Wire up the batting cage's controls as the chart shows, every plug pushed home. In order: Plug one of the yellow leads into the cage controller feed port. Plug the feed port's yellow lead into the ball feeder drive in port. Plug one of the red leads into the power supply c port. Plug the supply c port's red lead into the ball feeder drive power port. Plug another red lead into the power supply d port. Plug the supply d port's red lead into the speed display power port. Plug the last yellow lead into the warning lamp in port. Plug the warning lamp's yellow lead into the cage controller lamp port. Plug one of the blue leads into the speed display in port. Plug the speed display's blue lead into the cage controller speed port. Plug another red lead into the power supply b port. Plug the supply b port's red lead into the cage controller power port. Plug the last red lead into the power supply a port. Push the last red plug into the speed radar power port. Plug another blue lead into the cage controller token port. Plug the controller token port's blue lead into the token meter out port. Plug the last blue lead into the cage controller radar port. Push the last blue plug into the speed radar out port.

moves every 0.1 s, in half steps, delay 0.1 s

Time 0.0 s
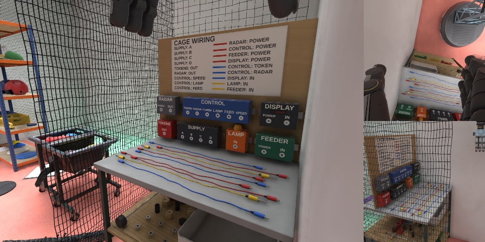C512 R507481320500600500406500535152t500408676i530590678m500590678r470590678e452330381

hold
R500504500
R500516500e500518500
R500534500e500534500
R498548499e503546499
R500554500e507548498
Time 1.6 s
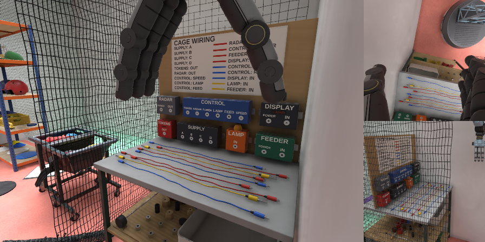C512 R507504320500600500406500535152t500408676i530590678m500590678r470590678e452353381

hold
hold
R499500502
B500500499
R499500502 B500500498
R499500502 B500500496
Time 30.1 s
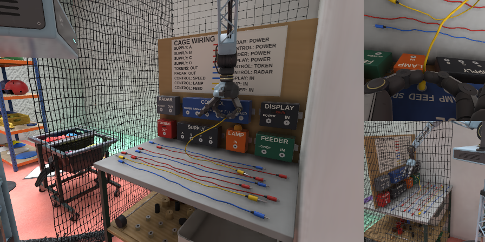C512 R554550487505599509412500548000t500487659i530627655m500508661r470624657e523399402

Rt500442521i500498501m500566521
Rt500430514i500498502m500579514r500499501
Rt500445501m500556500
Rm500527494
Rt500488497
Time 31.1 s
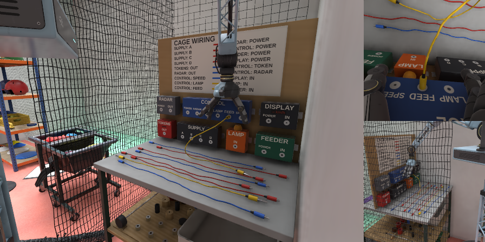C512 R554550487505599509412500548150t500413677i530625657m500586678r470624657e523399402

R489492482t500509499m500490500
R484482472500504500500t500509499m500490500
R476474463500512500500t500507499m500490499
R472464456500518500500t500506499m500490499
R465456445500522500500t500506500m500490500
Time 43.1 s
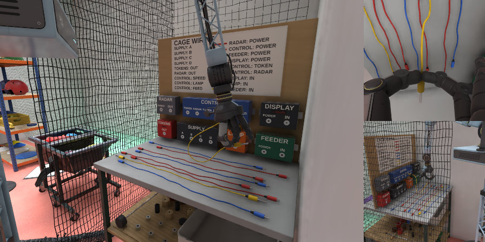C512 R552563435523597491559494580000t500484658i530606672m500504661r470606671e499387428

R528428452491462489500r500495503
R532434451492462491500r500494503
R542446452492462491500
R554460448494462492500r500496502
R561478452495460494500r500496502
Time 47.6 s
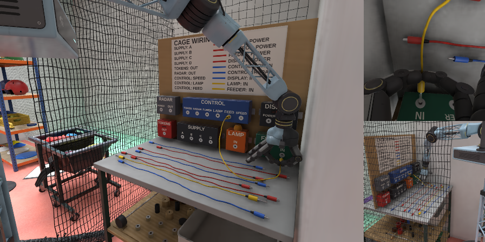C512 R604593447508599513413500549000t500484658i530620661m500504661r470625657e514446429

R504500508
R503496505
R499486502
R497478501
R497476501
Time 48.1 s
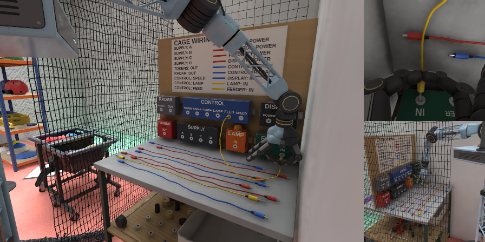C512 R605591449508599514413500549000t500483658i530620661m500504661r470625657e514445429

R499478504t500510494m500483488r500502498
R502480507
R503488509
R507494511
R508498513
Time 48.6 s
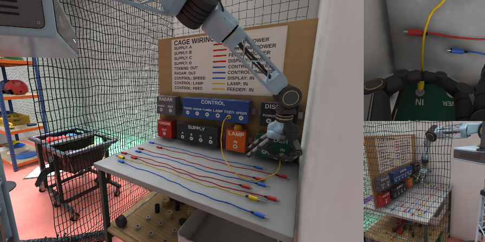C512 R605587450507599514413500549000t500483659i530620661m500504661r470626655e513443430

R510498516
hold
R504496508
hold
hold
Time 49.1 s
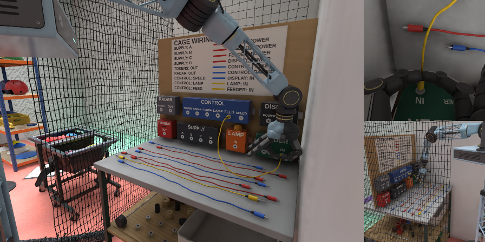C512 R606587451507599514413499549000t500483659i530620661m500504661r470626655e513445430

R505496506
hold
R506496508
R508496513
R511496518
R512496521
R512496521
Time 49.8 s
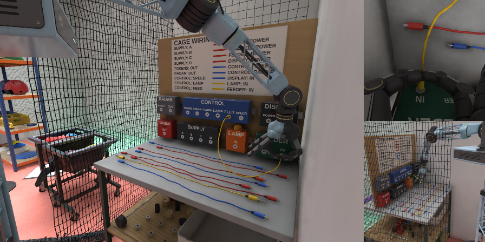C512 R607587453507599514413499549000t500483659i530620661m500504661r470626655e513447430

R510496520
R511496518
R511496518
R508496513
R503496505
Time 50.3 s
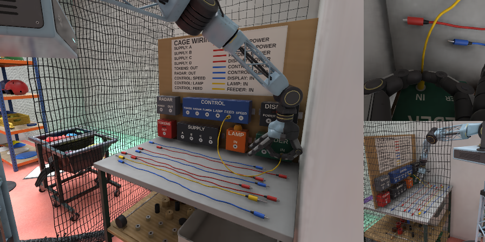C512 R608588454507599513413499549000t500483659i530620661m500504661r470626655e513448430

R500496500
hold
hold
R498498499t500506499i500505496m500499496r500498502
R497498495t500504499m500510498
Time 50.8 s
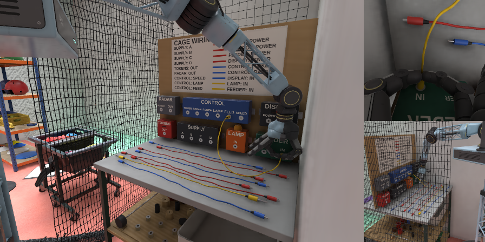C512 R608587454507599514413500549000t500483659i530620661m500504661r470626655e513447430

R492494487t500500499m500515498e503480499
R484490478t500498498m500515499e500466500
R477476466m500506501
R472466456498498499500t500498499m500500501
R467456446496494499500m500497501
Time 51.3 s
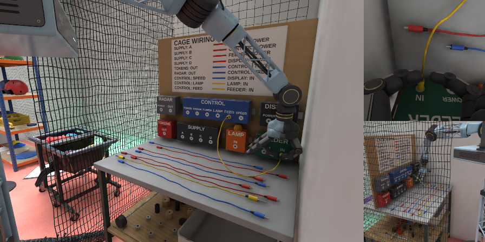C512 R605585450508599514413500549013t500483658i530625657m500519659r470625657e513440430

R459450437493488496500
R454450425490482493500t500499501e485406500
R450456419487476489500e485406493
R446462412487474489500e493410481
R440468410487472489500e500408466
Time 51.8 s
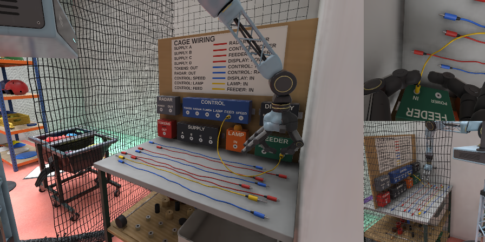C512 R595573433513599509408508537012t500481658i530625657m500517660r470625657e510418430

R425472420488472490500
R409478444490472493500
R397484487491474495500
R394492523492474498500
R394498551493474502500
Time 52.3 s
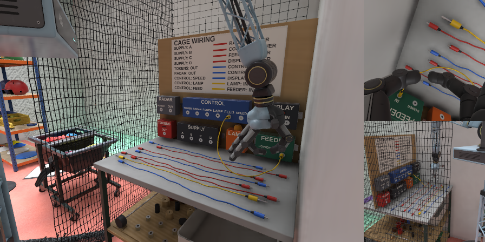C512 R575567417520598504403519513012t500481658i530625657m500516660r470625657e512394417

R398500558494474505500
R399502562496472507500
R399502561495472509500
R401502561496474511500
R400500563496474513500e420498588
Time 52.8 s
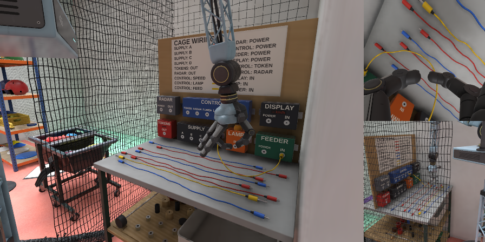C512 R548566430516599504402516487012t500481658i530625657m500516660r470625657e506386420

R402500559495474515500e411502589
R402500559495474515500e408506586
R401500561495474515500e411508577
R402500564495472515500e413510571
R404504564495472515500e415514563
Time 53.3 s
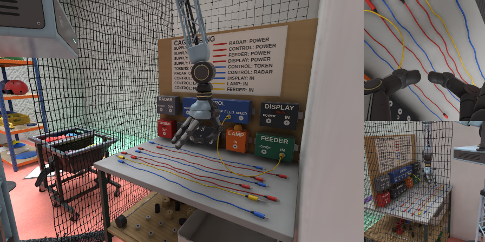C512 R522566446503600503407504465012t500481658i530625657m500516660r470625657e485387440

R408506567495474515500e419516556
R408510572496474513500e426520550
R411510575496474511500e429520545
R413514577499474510500
R415516578501474509500
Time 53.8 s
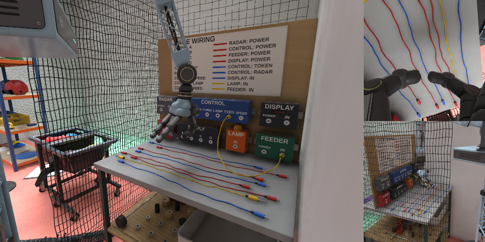C512 R495568466490599497420490441012t500481658i530625657m500516660r470625657e460392456

R418518581503474505500
R420516582505476504500
R418516581507476504500
R420518580507476504500
R430522583510476503500
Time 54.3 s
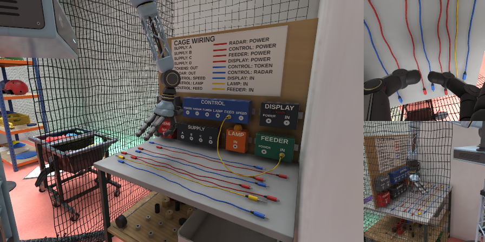C512 R474573486486599497435489424012t500481658i530625657m500516660r470625657e446398463

R444528585510478501500
R479538579510484501500
R508544574508488502500e512560516
R528542559e519560512
R528534544e514548509
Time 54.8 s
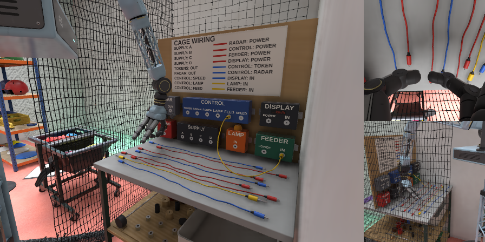C512 R466582507484599501448493415012t500481658i530625657m500516660r470625657e443411468

R518518522e509530505
Re506506500
R503500499
hold
R501504498501500498500t500498500m500502500
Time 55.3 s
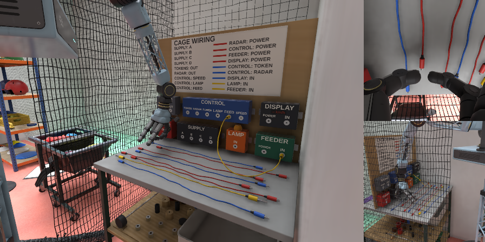C512 R469585511484599502448493415012t500481658i530625657m500516660r470625657e444415469

R508522494
R516540490
R518550489
R515546492500502500500
R508540496
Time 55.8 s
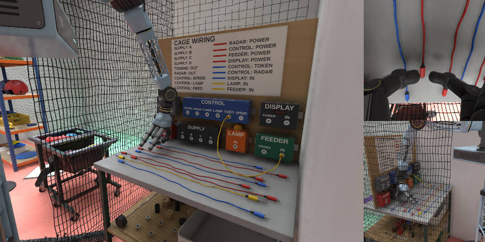C512 R472592510485599502448494415016t500479658i530625657m500518660r470625657e446421469

R503534499
R500522500
hold
hold
R499504497500500500500t500503501m500497500
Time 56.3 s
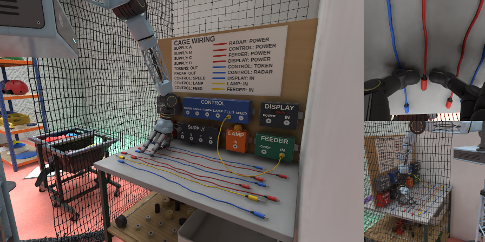C512 R473599510485599502448494415015t500480657i530625657m500518660r470625657e448426470

Rt500504501m500495500
Rt500504501
Rt500503501m500495500
Rt500503501m500495500
Rt500503501m500495500
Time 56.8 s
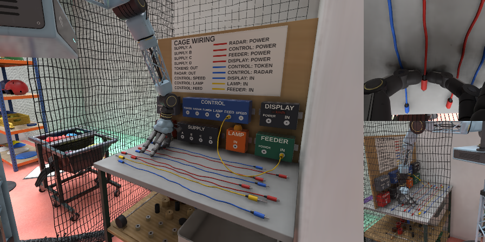C512 R473599510486599503448495415006t500484657i530625657m500513660r470625657e448426470

Rt500503501m500495500
Rt500501500i500499500m500497499
Rt500505497i500496503m500490494r500497503
Rt500510494i500493506m500483489r500493506
R501494490i500492506r500493506
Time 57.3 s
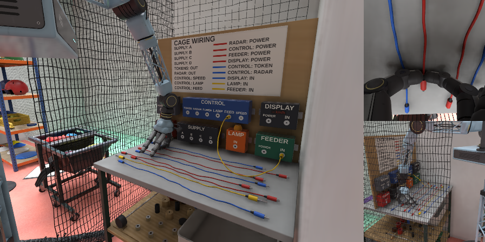C512 R473599510486599503448495415000t500486657i530622659m500509659r470623659e448426470

R507474479t500507497i500492506m500488493r500492506
R513452471t500506498i500492506m500491495r500493505e519446487
R515440465i500492505r500492506e520436483
R509436463500502500500t500505498i500492505m500491496r500492505e514430481
R495436463498506499500t500503499i500492505m500495498r500493504e503430482
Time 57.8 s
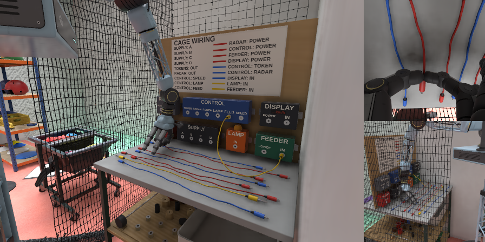C512 R475591505486599503447495415000t500486658i530611667m500508660r470612667e451417468

R475430461497508501500i500496503m500494497r500499501e491420481
R456424455499512502500t500504498i500500501m500494496r500499500e477412478
R442418452499514502500i500502499m500493496r500500499e470406474
R431418453497516501500t500505497i500503498m500492495r500502498e465406470
R428420454497516501500m500491495r500502499e464408468
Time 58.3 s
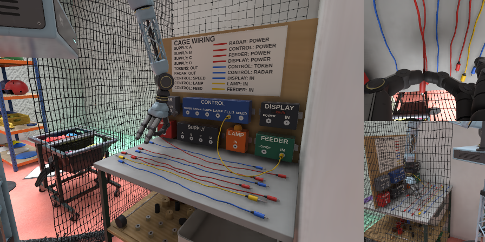C512 R468572494486599504440495420000t500487658i530606671m500508660r470606671e449395461

R429420452499516502500t500506497e461410465
R431418451499516502500m500490494e458412460
R429418452497516501500t500507496i500499500m500489493r500499501e455414456
R428420454497518501500e450416453
R429420452499518502500t500508495i500498501m500487492r500498501e447418450
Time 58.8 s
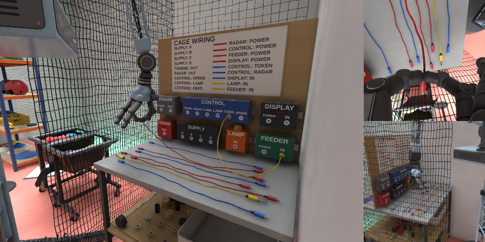C512 R450551482486599506429494430000t500487658i530607670m500507660r470608670e441371451

R429420452499518502500e442420446
R429418452499518502500t500509495i500497502m500486491r500498501e437422440
R429420452497520501500i500497502m500485491r500497502e432426435
R431420453497520501500t500510494i500496502m500485490r500496502e428428429
R438422451499520502500e430432423
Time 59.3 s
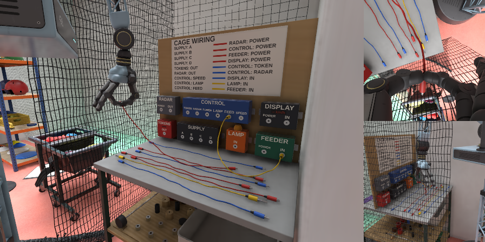C512 R432530469487599509418494443000t500487658i530604672m500507660r470605671e427350435

R447426450499520502500t500511494i500496502m500483489r500497501e437436419
R484460464497522501500t500511493i500497502r500496502e460466454
R537512491497522501500i500496502m500482488r500496502e502510515
R577556516499522502500t500512492i500496502m500481487r500496502e548546561
R592572529499522502500t500511493i500496502m500482488r500496502e576560570
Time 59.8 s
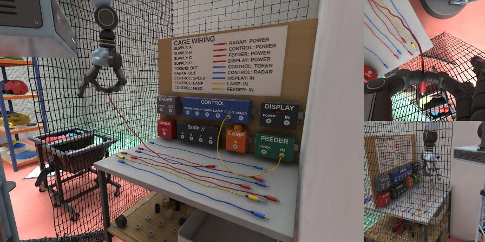C512 R425518460488599511409493460000t500487658i530599674m500508660r470599674e416339422

R592572527499522502500t500509495m500485491e585564564
R590570522502522501500t500510494i500498501m500483489r500498501e582564559
R589570524502524501500t500511493m500482488e576566553
R590570528502524501500t500512492m500481487
R590570528502526501500
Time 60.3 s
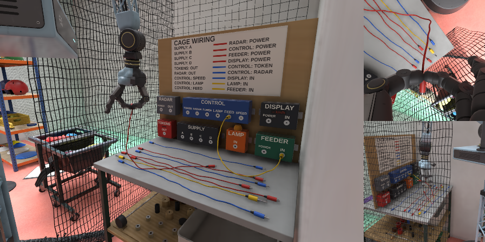C512 R450538467489599513402491481000t500487658i530595676m500508660r470595676e439359442

R590568526503526499500r500499500
R590568526501526498500
R588568526500526500500
R588570526502528501500
R590570526503528499500
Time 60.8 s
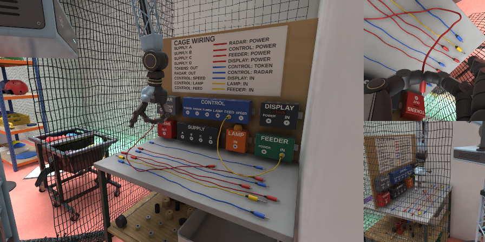C512 R470555474491598515400491502000t500487658i530595676m500508660r470594676e452374449

R590568526503528499500e549576524
R588568526502528501500
R587568530502528501500
R585570535503528499500
R583568543503530499500
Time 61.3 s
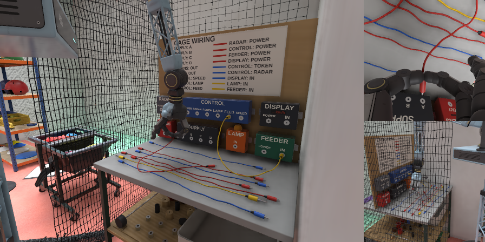C512 R493573481495598518404490527000t500487658i530595676m500508660r470594676e465394455

R576566551503530499500
R567560559503526499500
R559548560501516498500
R547528559
R538510554
